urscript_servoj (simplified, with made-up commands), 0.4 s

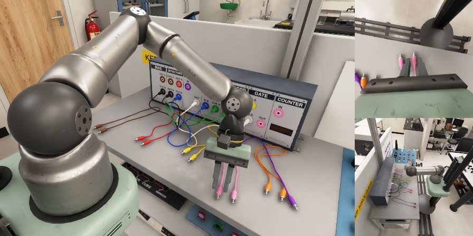R joints -29 75 -70 127 66 60 80, 308 -203 850, -36 -10 -93, -27 96 0, 18. Torso joints 570. Base. Camera -78 -336 1306, 69 50 -53, 59 -81 1
servoj([-0.5095, 1.3142, -1.2289, 2.2188, 1.1459, 1.0425, 1.3991])
rq_move(212)
set_torso([0.570])
set_base([0.000, 0.000, 0.0000])

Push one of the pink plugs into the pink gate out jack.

servoj([-0.4951, 1.3312, -1.1944, 2.2088, 1.1744, 1.0222, 1.4015])
set_base([0.000, 0.000, 0.0001])
